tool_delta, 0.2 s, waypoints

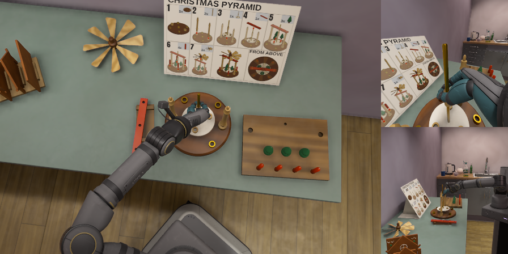R 17 1026 363, -2 70 71, 100 -1 4, 0, tips 13 35 104, 15 44 105, 6 37 57. Base. Camera 1192, -1 96 27, 100 1 0

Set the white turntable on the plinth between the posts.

R492501498499505502500t501509497i501492497m500500498 B500500500
